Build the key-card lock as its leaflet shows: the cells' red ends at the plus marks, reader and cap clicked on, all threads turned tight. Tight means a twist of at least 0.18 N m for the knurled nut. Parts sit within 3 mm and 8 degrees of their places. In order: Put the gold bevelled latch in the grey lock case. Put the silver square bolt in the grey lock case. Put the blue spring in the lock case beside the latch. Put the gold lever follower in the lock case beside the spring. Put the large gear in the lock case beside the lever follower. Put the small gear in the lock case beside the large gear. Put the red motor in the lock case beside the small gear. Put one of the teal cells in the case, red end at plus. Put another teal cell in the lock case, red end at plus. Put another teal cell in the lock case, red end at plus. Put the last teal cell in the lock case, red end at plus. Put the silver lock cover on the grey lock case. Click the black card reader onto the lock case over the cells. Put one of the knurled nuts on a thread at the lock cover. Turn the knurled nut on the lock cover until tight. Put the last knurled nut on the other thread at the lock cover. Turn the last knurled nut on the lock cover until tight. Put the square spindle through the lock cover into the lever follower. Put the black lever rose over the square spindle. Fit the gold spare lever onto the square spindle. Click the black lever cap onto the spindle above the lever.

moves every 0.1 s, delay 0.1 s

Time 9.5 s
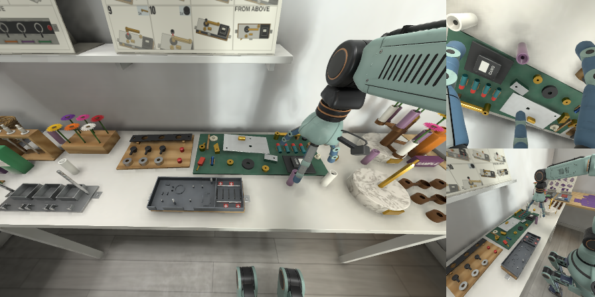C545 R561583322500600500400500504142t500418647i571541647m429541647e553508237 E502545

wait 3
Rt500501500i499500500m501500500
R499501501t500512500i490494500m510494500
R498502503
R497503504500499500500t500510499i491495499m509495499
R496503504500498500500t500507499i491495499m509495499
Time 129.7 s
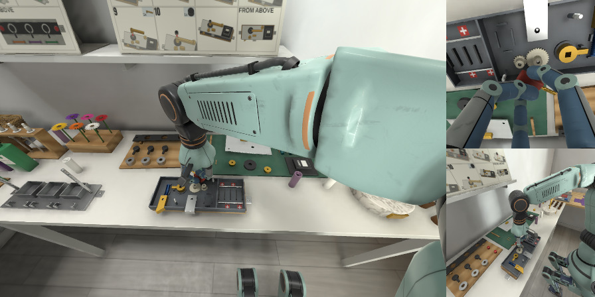C545 R485596312503600497435504576019t500517626i515509648m485509648e542514254 E503545

R504501479499538496500
R504502481498534495500
R504502483498529495500
R504502485499524495500
R503502488499518495500
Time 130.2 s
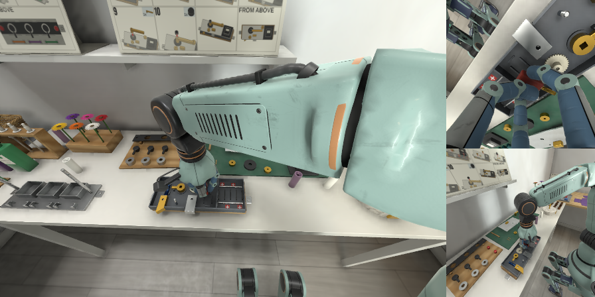C545 R487597302509599492490509599019t500517626i515509648m485509648e544513251 E503545

R502503491498512496500
R502502495498507498500
R501501498499503499500
R500500499
hold
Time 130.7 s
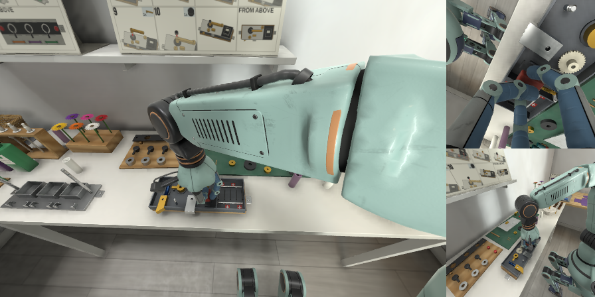C545 R488598299512599489503511599019t500517626i515509648m485509648e543513251 E503545

hold
hold
R501501501500500501500
R501503502500500503500
R501505502500500503500
R501505501500499502500
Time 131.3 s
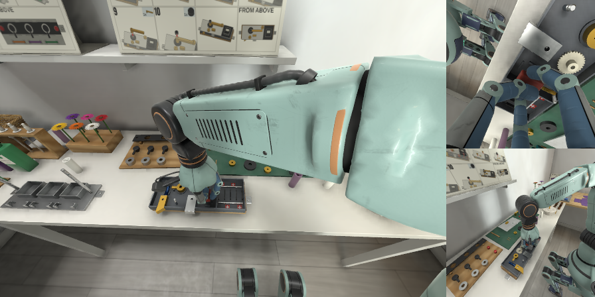C545 R488599299509599488503511599019t500517626i515509648m485509648e544513251 E503545

R501505500500499502500
R500505500
R500504500
R500505500
R500505500
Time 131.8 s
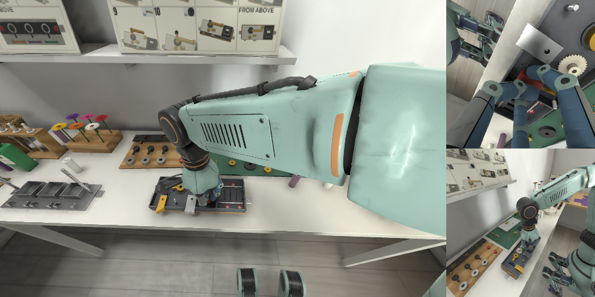C545 R488602299507599488502511599019t500517626i515509648m485509648e544513251 E503545

R500505500
R500504500
hold
R500501500
hold
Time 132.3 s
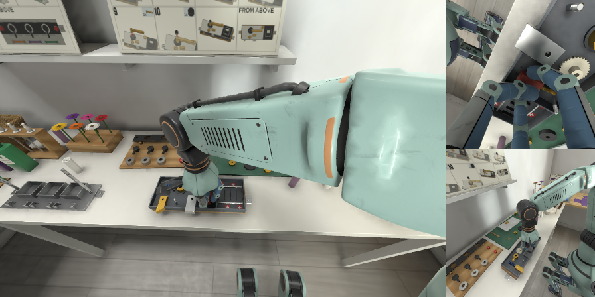C545 R488603299507599488502511599019t500517626i515509648m485509648e544513251 E503545

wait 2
Rt500498500i506503500m494503500
Rt500498499i505503499m495503499
Rt500499499i505503499m495503499
Rt500501497i505503499m493504500
Rt500502497i506504501m490505502
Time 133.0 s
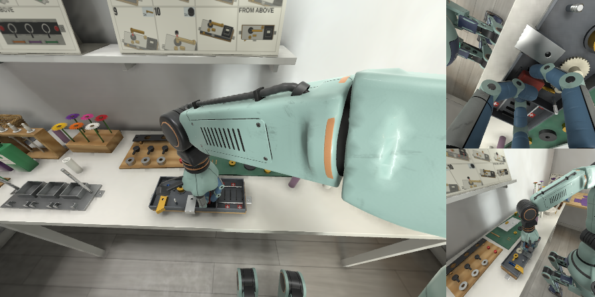C545 R488603299507599489502511599022t500515625i519512647m483510646e544513251 E503545

Rt500502497i505503503m489505504
Rt500501498i500500502m491503503
Ri497497501m493501503
Ri497496501m494500503
Rt500500501i497496501m495499503
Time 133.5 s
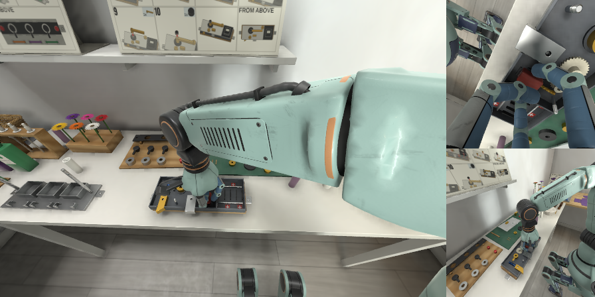C545 R488603299507599489502511599025t500517621i520512649m481511647e544513251 E503545

Rt500500502i500499500
Ri501501499
Rt500499502m492501503
R501499500t500499503i501502500m490502503
R501495500t500499502m489503503
